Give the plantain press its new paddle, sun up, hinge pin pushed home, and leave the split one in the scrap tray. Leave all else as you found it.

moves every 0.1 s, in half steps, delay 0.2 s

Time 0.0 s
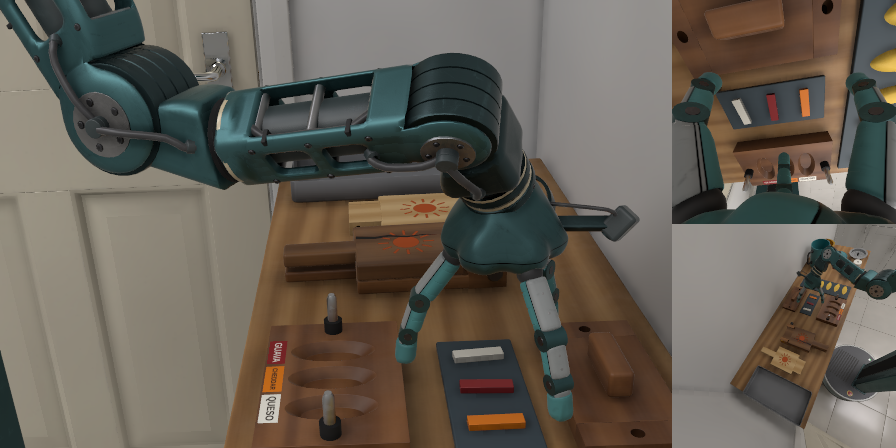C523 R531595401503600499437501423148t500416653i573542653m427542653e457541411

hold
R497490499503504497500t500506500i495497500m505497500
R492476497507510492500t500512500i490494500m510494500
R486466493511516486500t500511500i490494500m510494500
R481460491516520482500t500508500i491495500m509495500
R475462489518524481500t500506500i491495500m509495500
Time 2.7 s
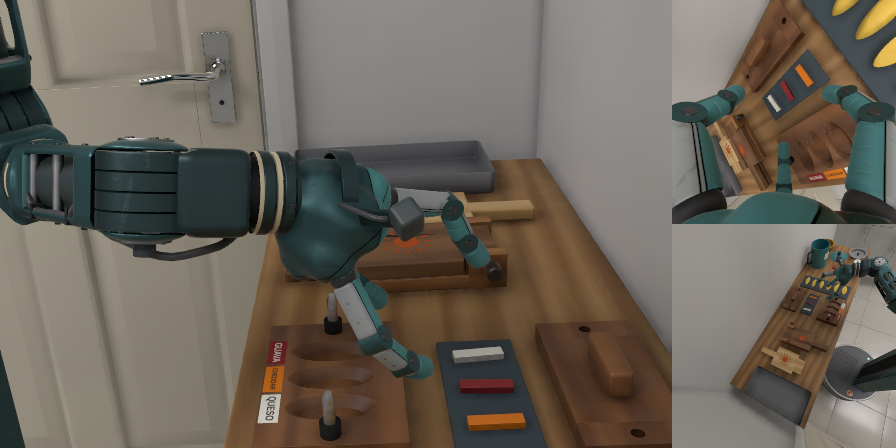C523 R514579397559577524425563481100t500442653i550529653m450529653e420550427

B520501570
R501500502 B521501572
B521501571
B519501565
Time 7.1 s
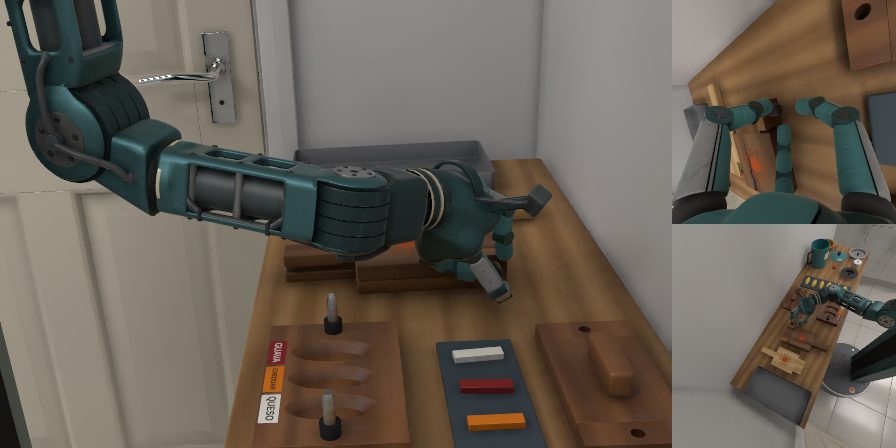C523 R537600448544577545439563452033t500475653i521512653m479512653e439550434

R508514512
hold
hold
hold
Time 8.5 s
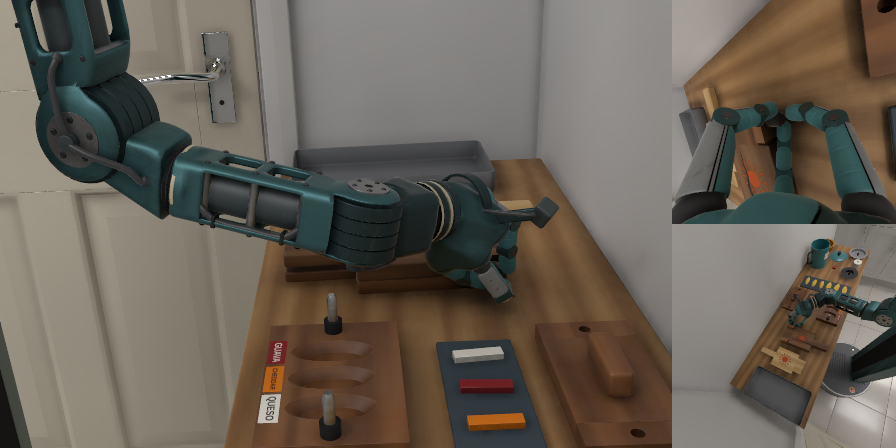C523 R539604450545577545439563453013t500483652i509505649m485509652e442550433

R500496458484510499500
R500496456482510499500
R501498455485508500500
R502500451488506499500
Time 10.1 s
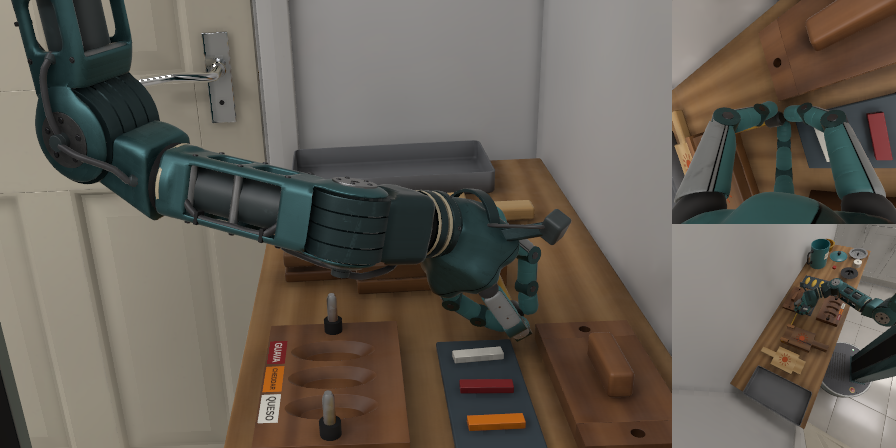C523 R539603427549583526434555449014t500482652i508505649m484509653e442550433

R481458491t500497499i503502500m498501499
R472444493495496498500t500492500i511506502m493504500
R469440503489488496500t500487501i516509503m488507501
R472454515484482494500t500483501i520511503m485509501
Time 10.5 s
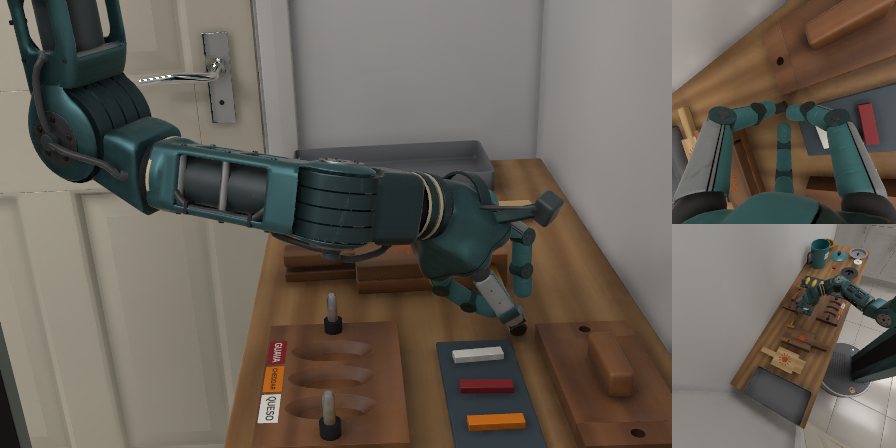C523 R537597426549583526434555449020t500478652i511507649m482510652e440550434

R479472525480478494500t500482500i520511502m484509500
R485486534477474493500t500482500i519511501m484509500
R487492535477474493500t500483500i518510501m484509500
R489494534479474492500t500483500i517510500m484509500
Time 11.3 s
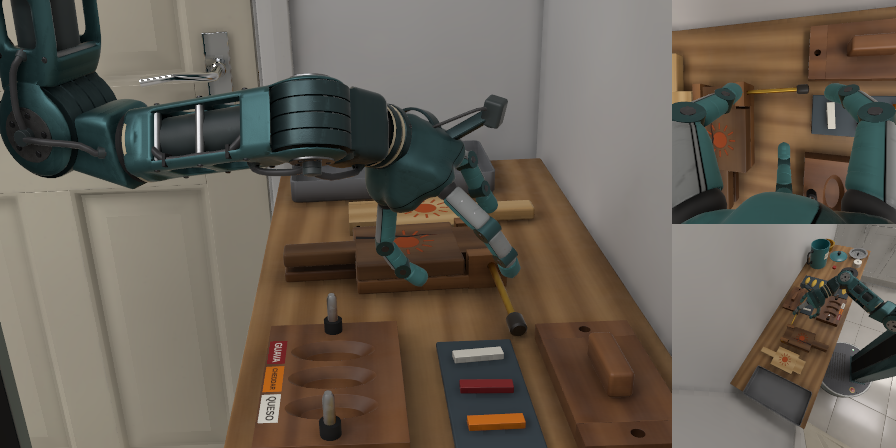C523 R528586437551585517462539417111t500435653i555532653m445532653e432550437

R487494535477474493500
R487494535477474493500t500497500
R487494535479474492500t500501500
R487494535479476492500
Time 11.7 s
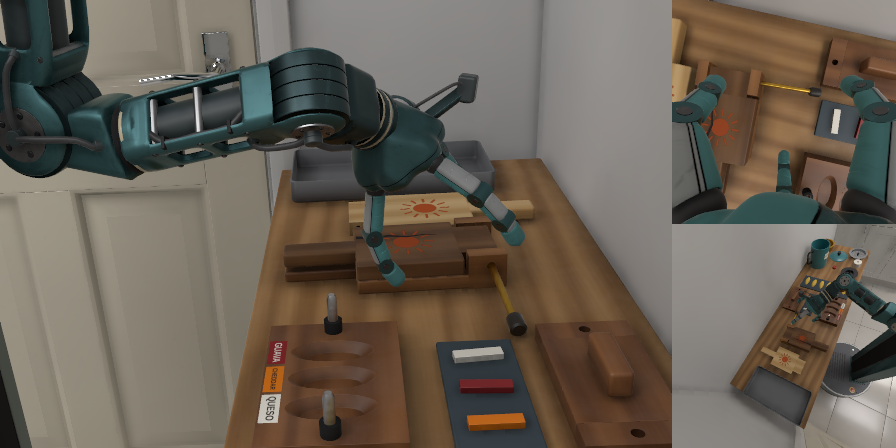C523 R526585445553584512480526405141t500420652i568539652m432539652e429549437

R487494535479476492500
R487494535479476492500
R487494535479474492500
R487494535477474493500
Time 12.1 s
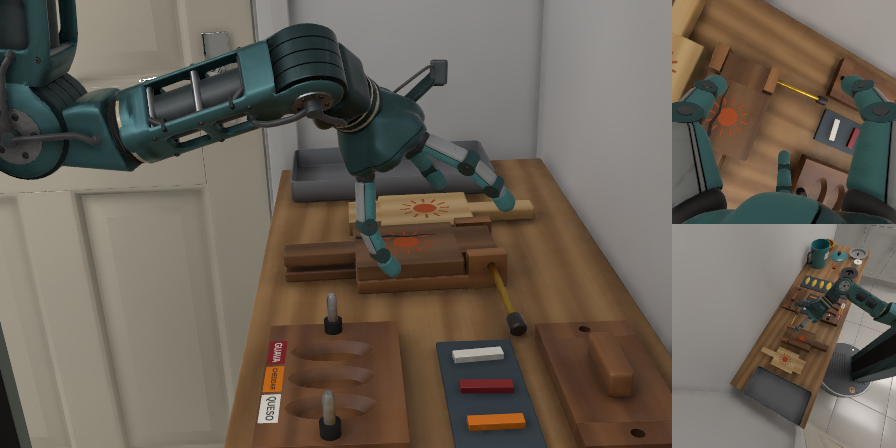C523 R523584452556583508499510401141t500421652i568539652m432539652e426549436

R487494535477476493500
R487494535479476492500
R487494535479474492500
R487494535479474492500
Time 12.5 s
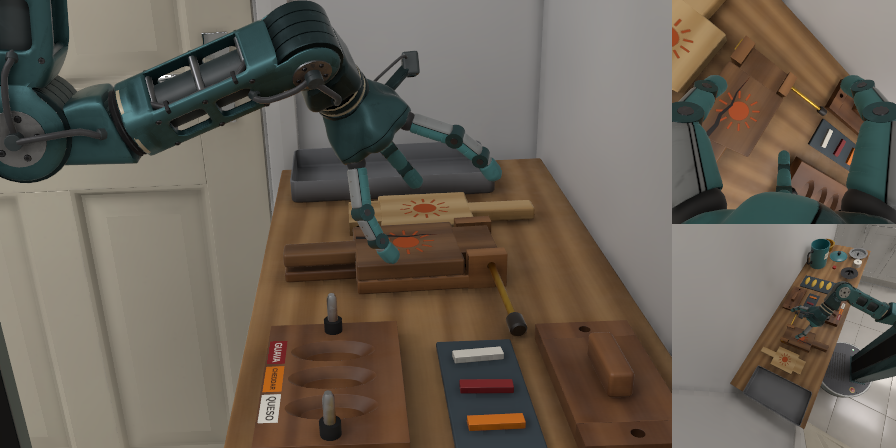C523 R521583460559581504517492402141t500421652i568539652m432539652e426549433

R489494534480476494500
R488500532480478494500
R488508527481480493500
R492524517488486497500
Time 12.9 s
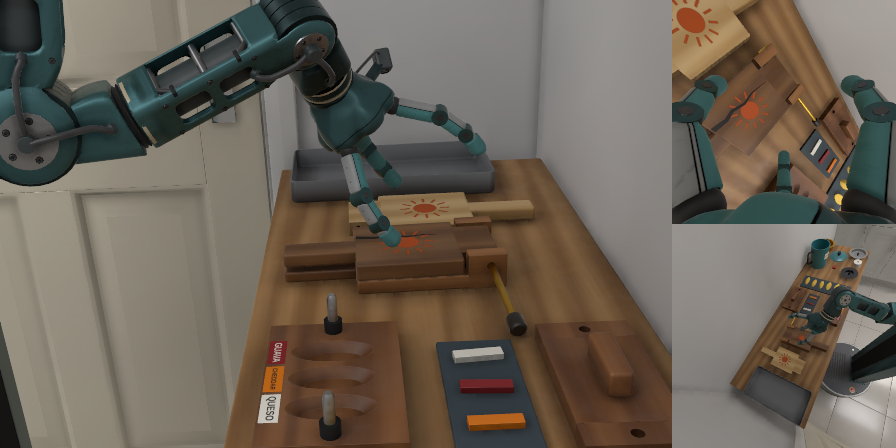C523 R518581467563578503534476409141t500421652i568539652m432539652e427549431

R497534508495492498500
R499526503
hold
hold
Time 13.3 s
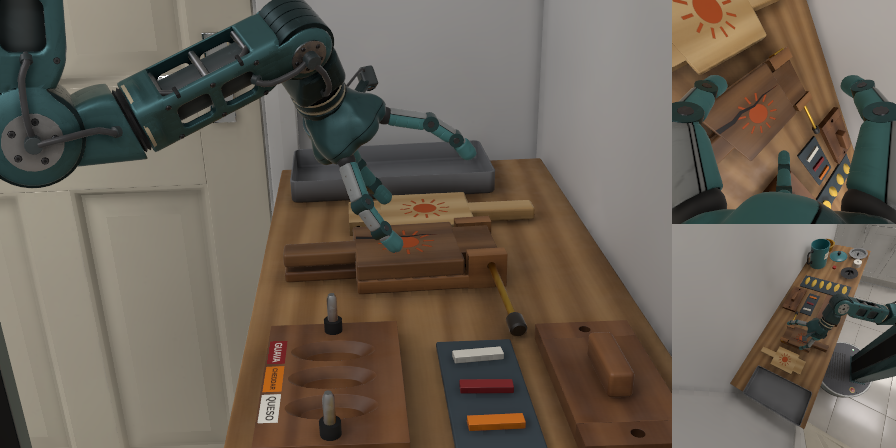C523 R517587470565576502541468415141t500421652i568539652m432539652e427549430

hold
R507516501
R516534501
R519540502
R517536503
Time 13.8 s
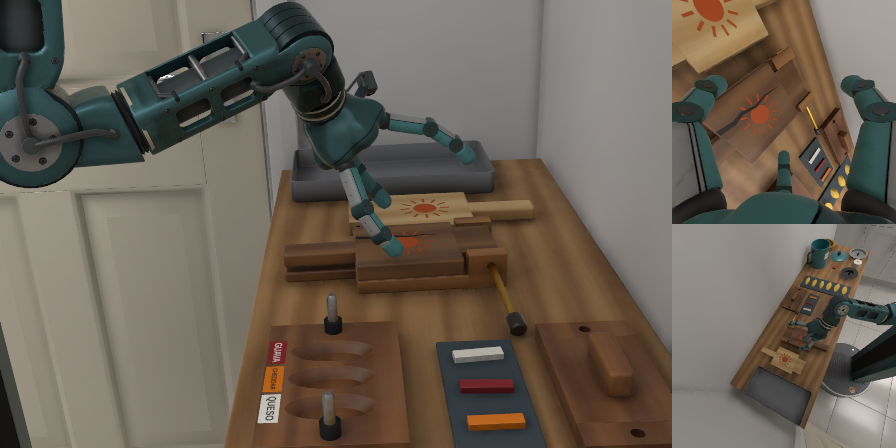C523 R518588470565576502541468415141t500421652i568539652m432539652e427549429

R512522501
hold
hold
hold
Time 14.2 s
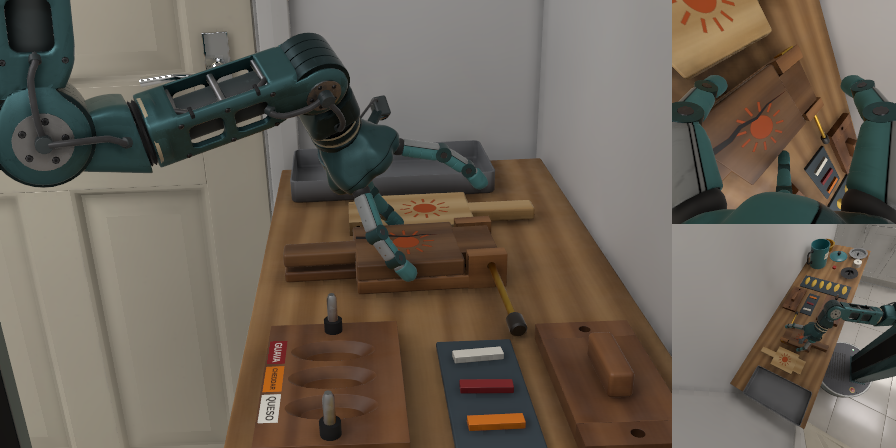C523 R521595471565576502541468415141t500421652i568539652m432539652e429549431

hold
Rt500503500i497498500m503498500
Rt500509500i492496500m508495500
Rt500512500i489494500m511494500
Rt500509500i490494500m511494500
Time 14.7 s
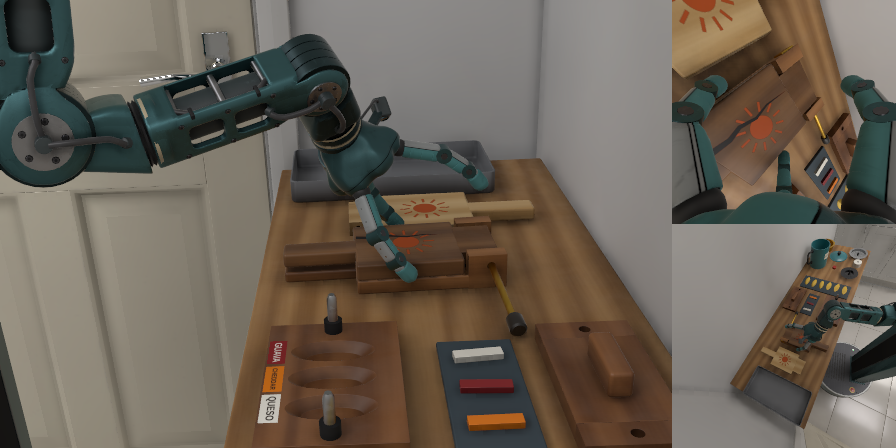C523 R521595471565576503541468415139t500422652i567539652m433539652e429549431

Rt500495500i489494500m499500500
Ri489494500
Rt500502501i497498500m507496501
Rt500514501i490494500m519489501
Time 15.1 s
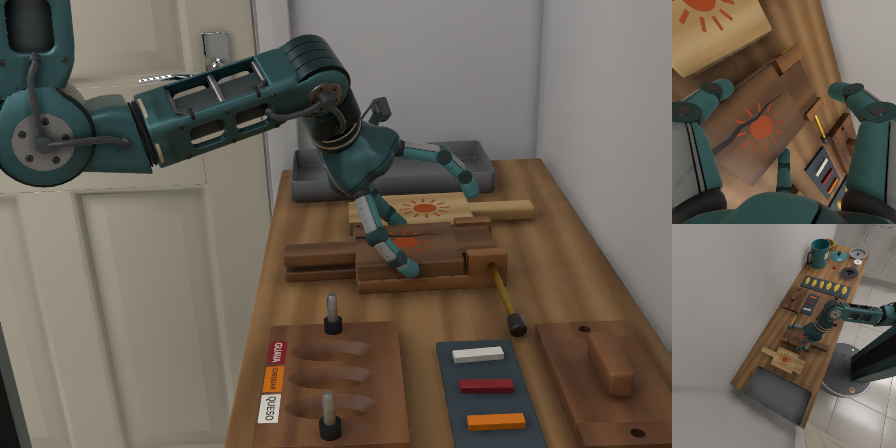C523 R521596471565576503541468415121t500428652i554531652m439535652e429549431

Rt500522501i482489498m528484499
Rt500522501i481489498m528484499
hold
R500492500i496497500
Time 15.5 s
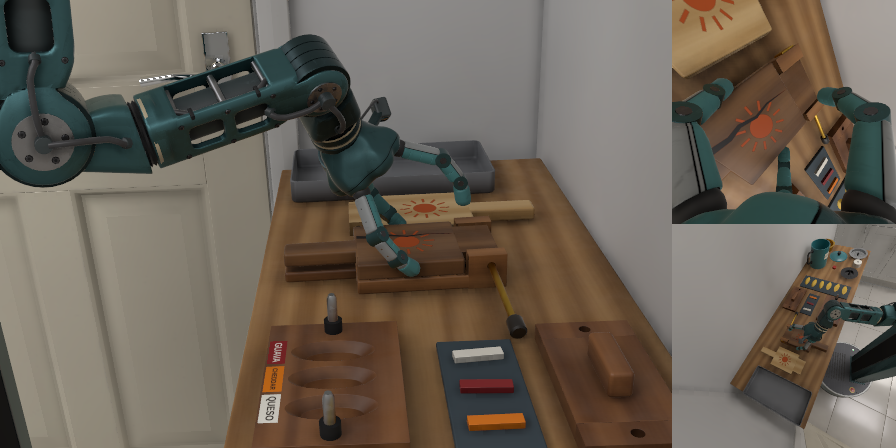C523 R521596471565576503541468415108t500428652i541524652m441534652e429549431

R500482500
R496472500
R489464501
R482458499
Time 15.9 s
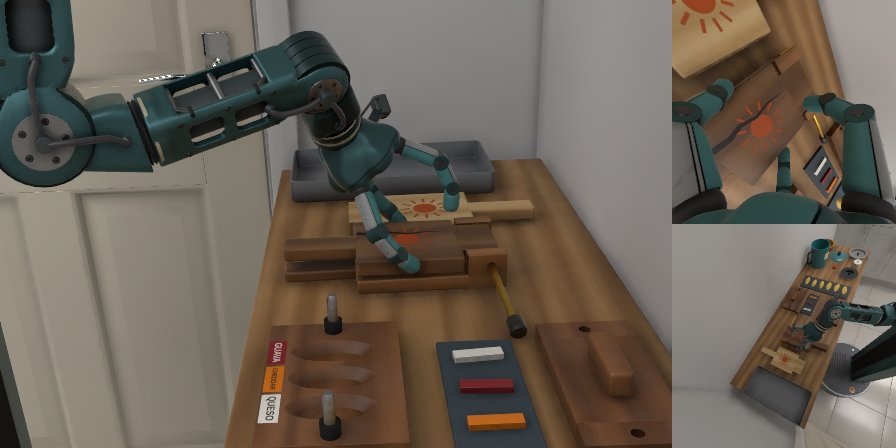C523 R521594471565576503541468415100t500429652i530517651m441534652e429550431

R481454502
R483454521501500502500
R488458545503502501500
R499474575506502499500
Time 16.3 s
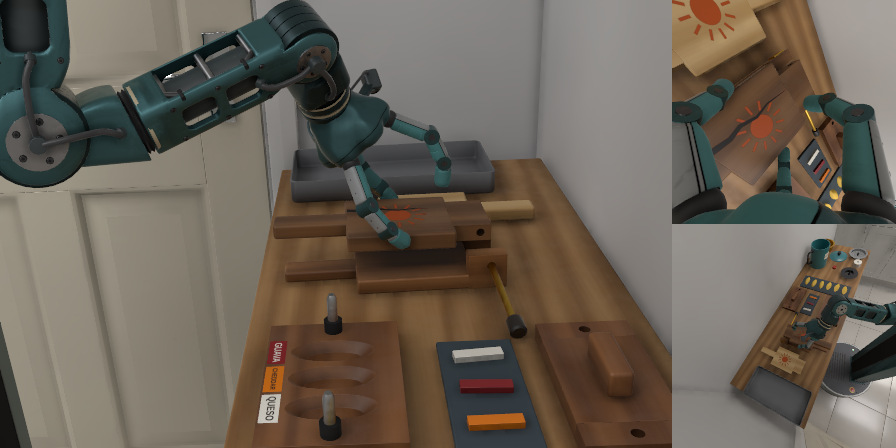C523 R518586471565576503541468415100t500429652i530517651m441534652e428549430

R509492595509502500500
R514500606510502502500
R515502608512502501500
R512502607511500499500
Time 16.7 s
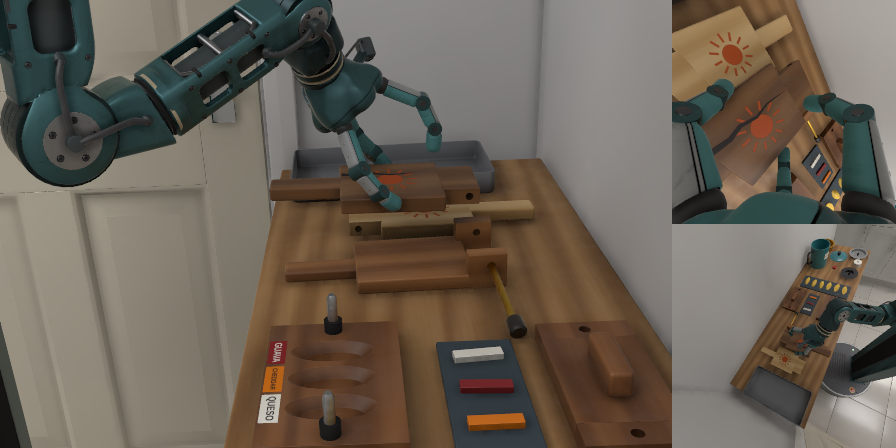C523 R517580485565576504540471413100t500429652i530517651m441534652e435550432

R511500605511500499500
R513500604511502499500
R513500604512502501500
R514500606510500502500
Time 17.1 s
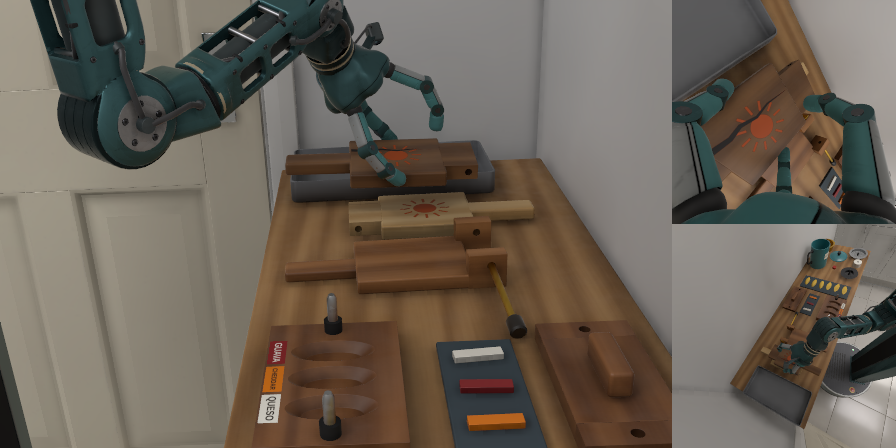C523 R521581508565576509539477411100t500429652i530517651m441534652e446550441

R514500606510500502500
R514502602511502499500
R511504590511502499500
R508514565
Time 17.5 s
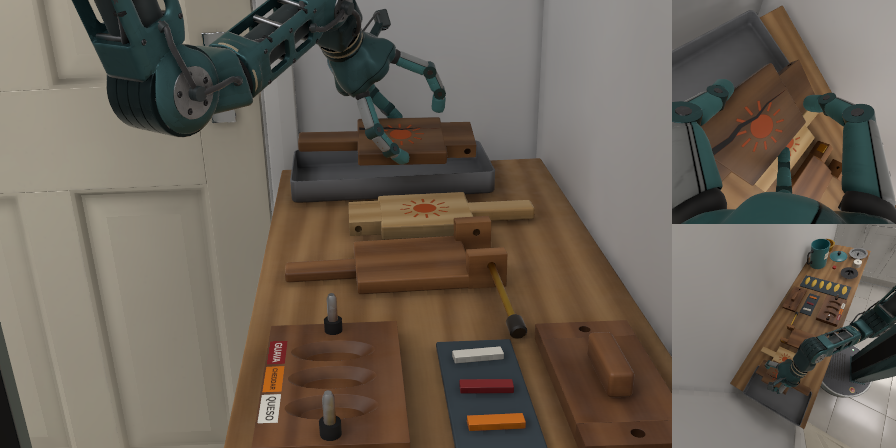C523 R524581531564575513537484409100t500429652i530517651m441534652e454546455

R506524537504500500500
R504520514
hold
hold
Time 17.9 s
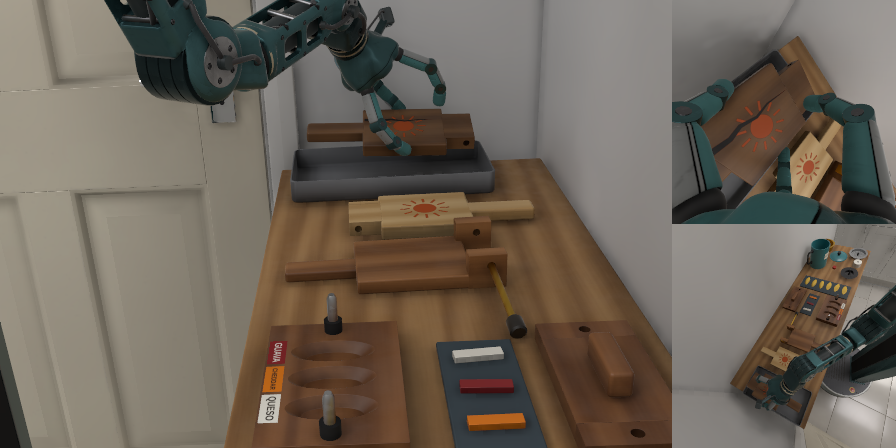C523 R525584546565574516536488407100t500429652i530517651m441534652e459542465

hold
hold
hold
R496510502501496497500
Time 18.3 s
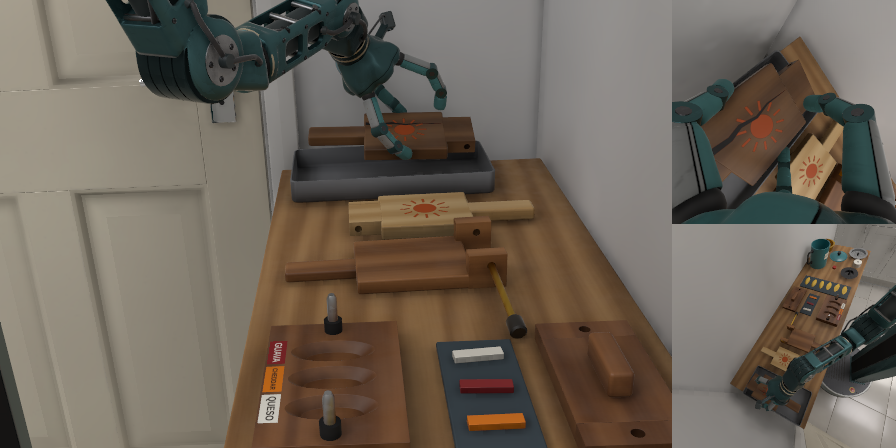C523 R526585547565574516536489407100t500429652i530517651m441534652e459542465

R493524503502492495500
R495538503
R498540501501498497500
R500534500
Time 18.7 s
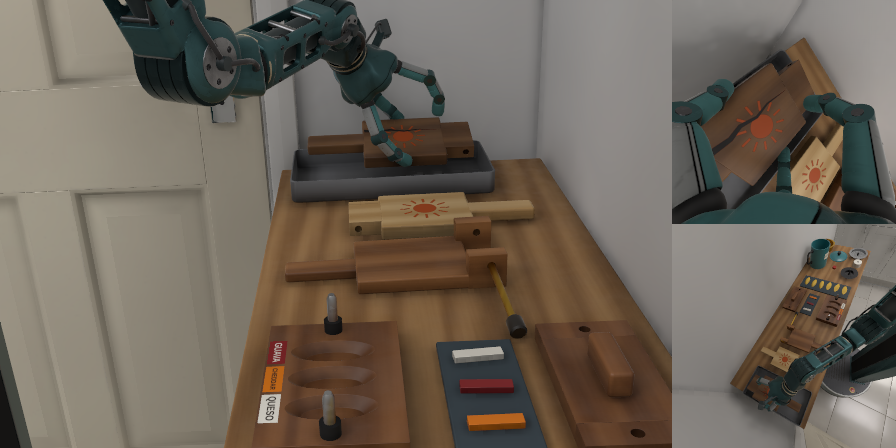C523 R525589547566573519539488409100t500429652i530517651m441534652e458542464

R500526500m528485499
R500512500m528485499
R499502498m528485499
Rm528485499
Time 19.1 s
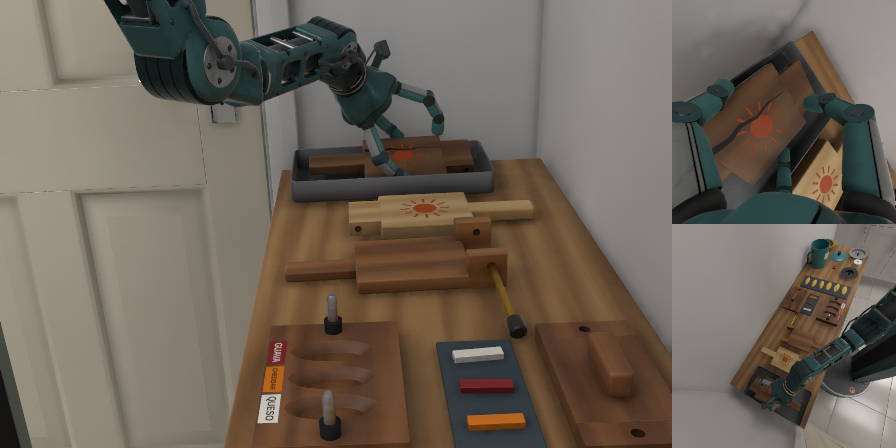C523 R525596547567572519539488409100t500429652i530517651m441534652e458542465

Rm528485499
R500500500t500515502m521489501
Rt500505501m507496501
R499498503t500499500m499500500
R499496503t500499500i501501500
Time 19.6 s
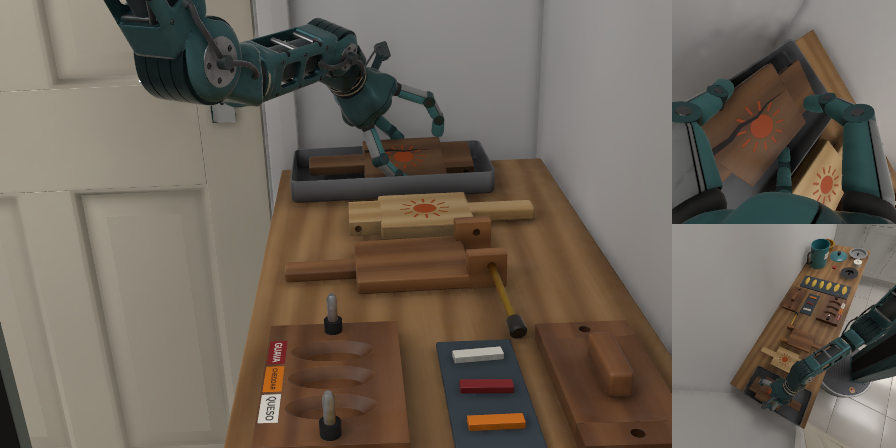C523 R525596547567572519539488409100t500429652i530517651m441534652e458542465

R499496503t500499500i502501500m499501500
R499494503t500498500i506503500m498501500
R498492501t500497500i516509501m493504500
R500480500t500494500i524514501m489506500
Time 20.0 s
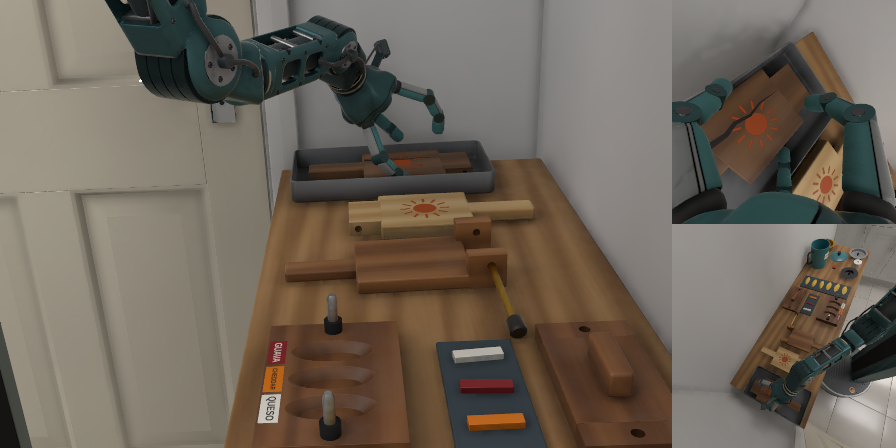C523 R525595548567572519539488409103t500427652i531518651m439535652e459542465

R500468500498498501500t500492500i530517501m490506500
R501452497493492499500t500492500i523513500
R501444497486484498500t500497500
R502460495477474497500t500503500
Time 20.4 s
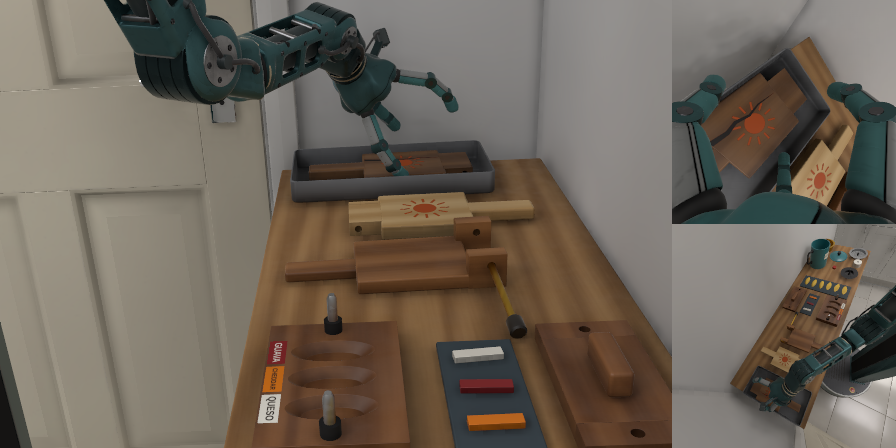C523 R525590548566572520540488409140t500418652i560535653m427542652e458542465

R504484494468466497500t500505501m501499501
R503498492465462496500t500503500m503498501
R502500495465460496500m504498500
R502500495466460498500m504498500
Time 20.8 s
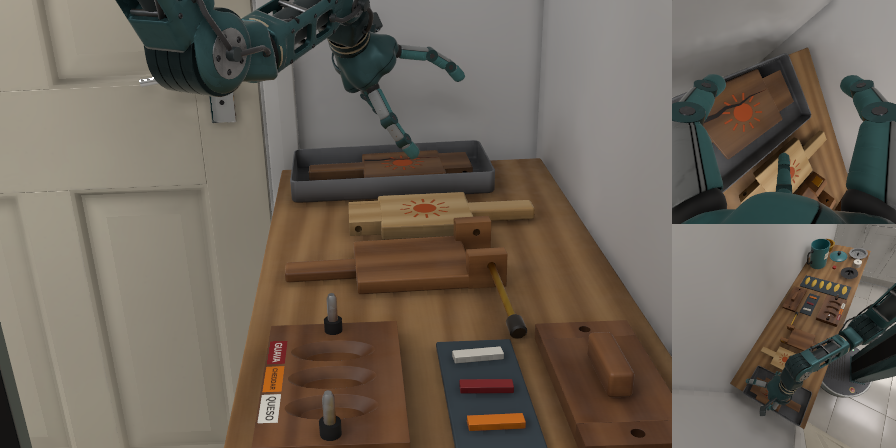C523 R525583547564574519558471424145t500420653i568539653m427542652e461541467

R503500492466460498500
R503498492468460497500
R504496494468460497500
R506496495470460496500
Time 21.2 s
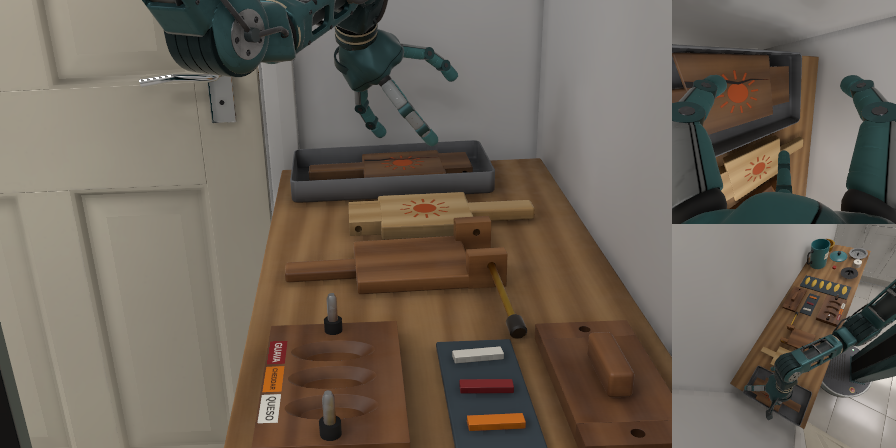C523 R526583545560578519575453454141t500421652i568539653m432540653e466537472

R506494495470458496500
R507494497472456496500
R509496496472456496500
R511498495474456497500
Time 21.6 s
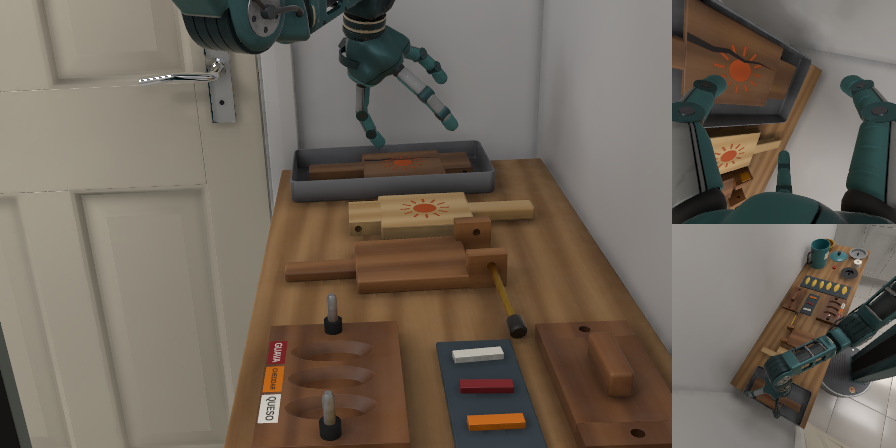C523 R527582544556581519583445491141t500421652i568539653m432539653e470532477

R512500497474456497500
R512502497476454496500
R512502497479454497500
R514502496479454498500
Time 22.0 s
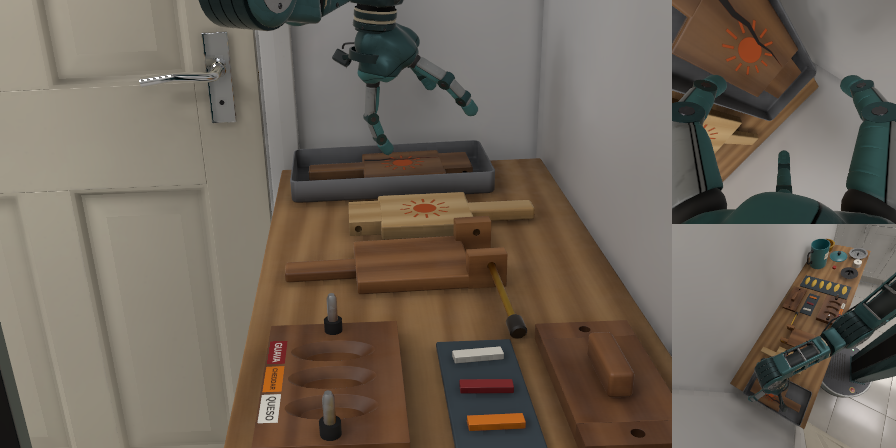C523 R529582543551583521578444529141t500421652i568539653m432539653e474527482

R515504495481452498500
R515504493483450497500
R513506490484450499500
R513506490486450502500
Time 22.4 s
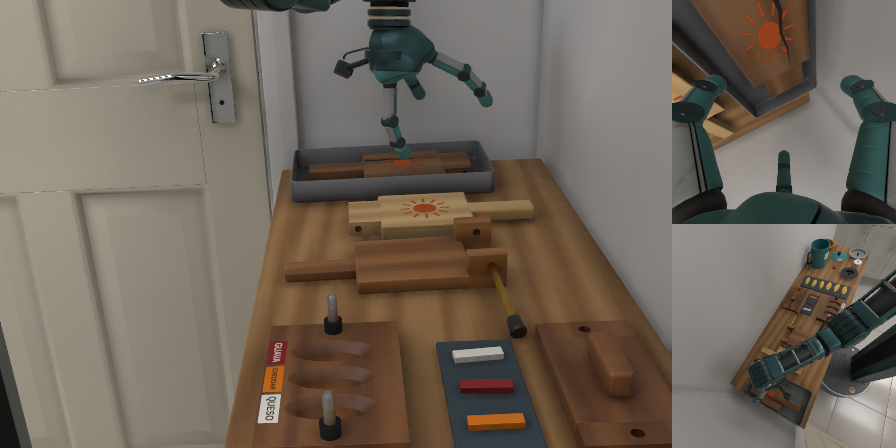C523 R532583543544586526560450562141t500421652i568539653m432539653e477522485

R511506486488450503500
R509506482489450505500
R507508477489448505500
R502506475488448508500
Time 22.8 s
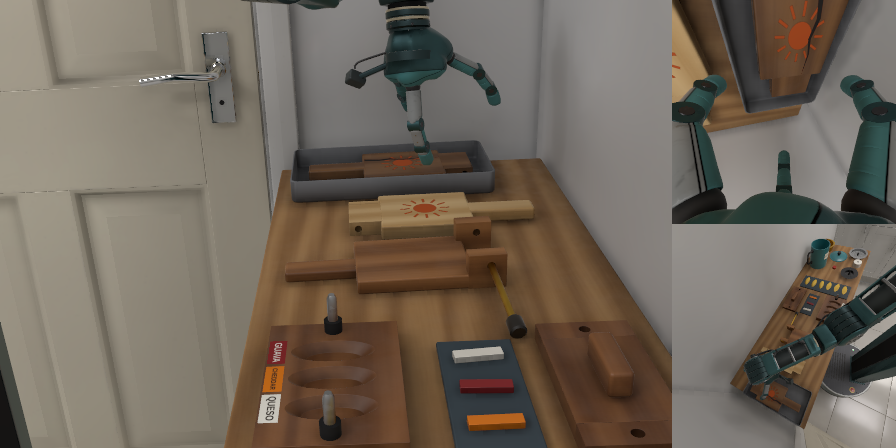C523 R534585540532589532533457584141t500421652i568539653m432539653e480520485

R498506468487450510500
R494508463486452513500
R491510458484452514500
R486508451483454516500
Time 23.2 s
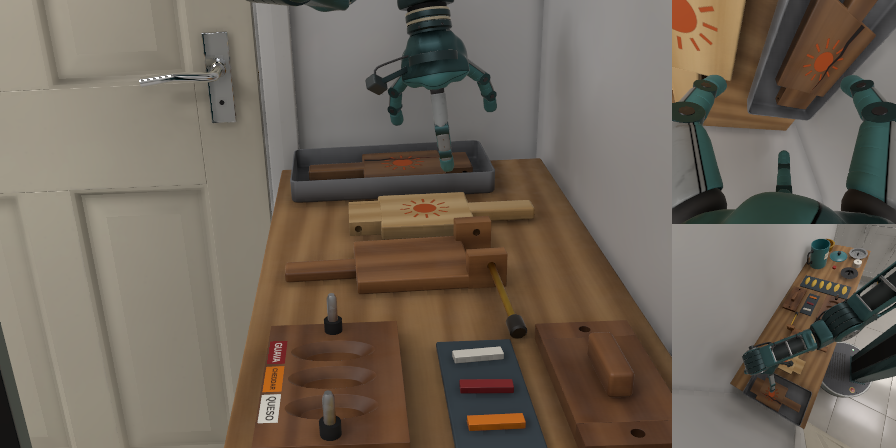C523 R534586534513593533502467594141t500421652i568539653m432539653e482520483

R482508447482456519500
R478508442480458523500
R475508437478458523500
R472508436478462523500
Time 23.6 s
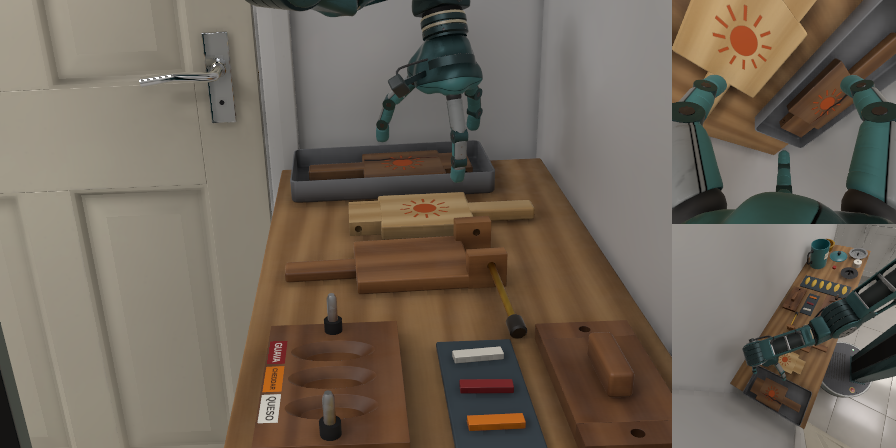C523 R530588523491597522474477594141t500421652i568539653m432539653e484521480

R467514438480470523500
R462522451486480517500
R461528467493490508500
R475520485496496502500
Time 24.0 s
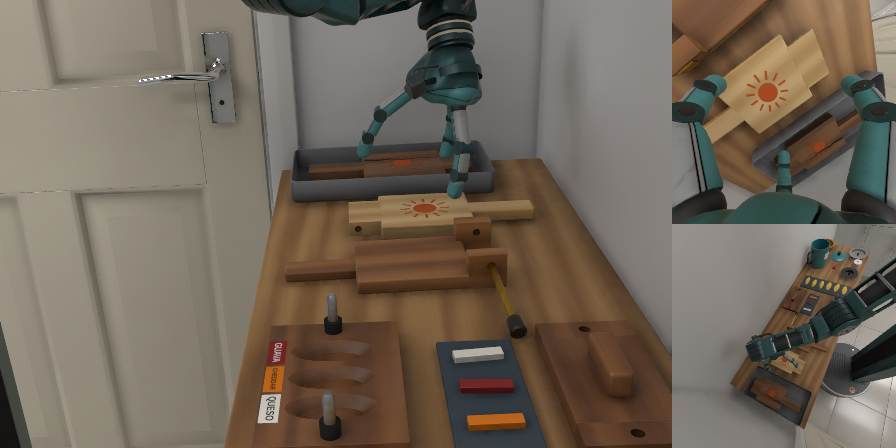C523 R523591509471596503454484587141t500421652i568539653m432539653e484523478

hold
hold
hold
R500500500
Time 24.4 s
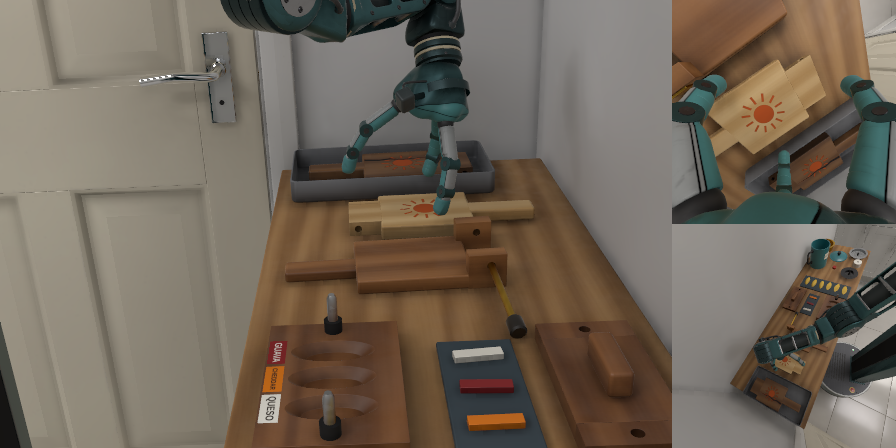C523 R518594506470595500452485586141t500421652i568539653m432539653e481527476

R497502499
R495518498
R491534500
R490540502
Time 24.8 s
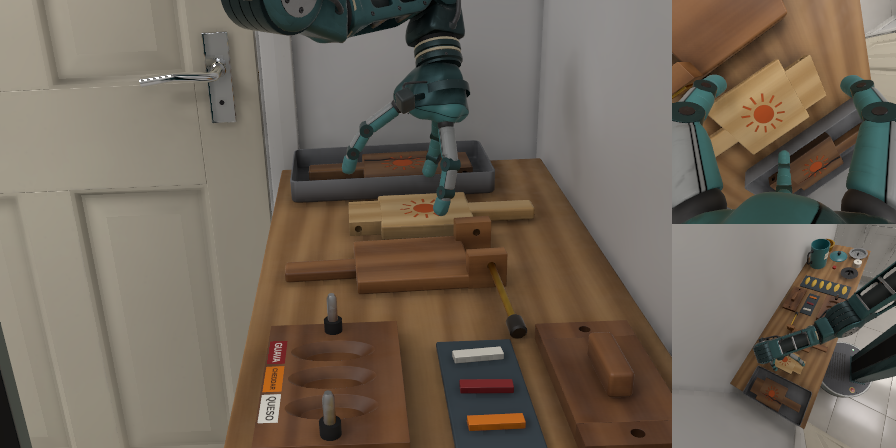C523 R518595506470595500452485586141t500421652i568539653m432539653e481527476

R492536502
R496522500
hold
hold
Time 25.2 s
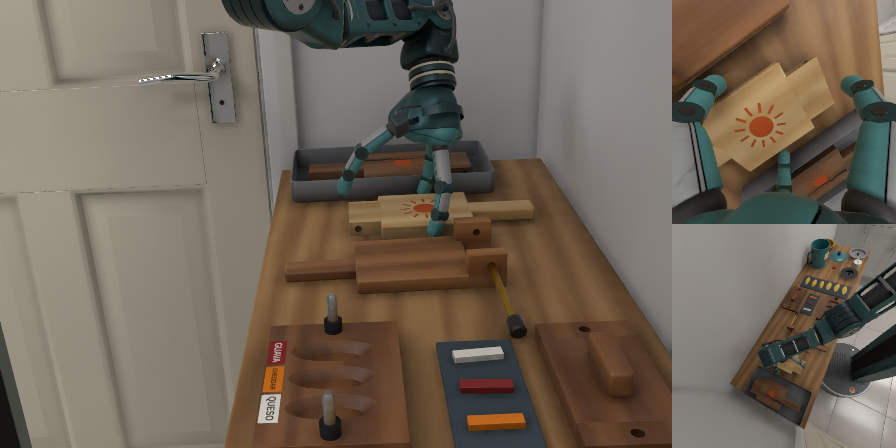C523 R516602506469595499452485586141t500421652i568539653m432539653e481526476

hold
Rt500505500i496497500m504497500
Rt500511500i491495500m509495500
Rt500511500i490494500m510494500
Rt500508500i490494500m509495500
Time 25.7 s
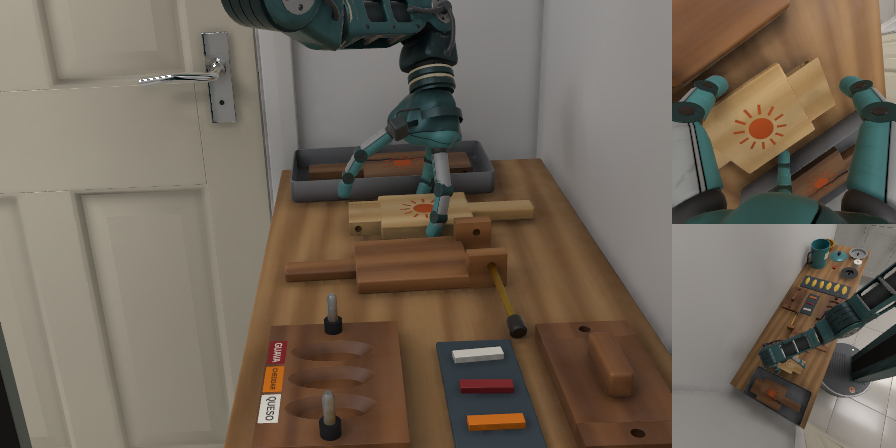C523 R516603506470595500452485586135t500424652i565538653m434538653e481526476

R500500500t500494500i490494500m498501500
Ri490494499
Rt500502501i498499500m506497501
Rt500514501i491495500m518490501
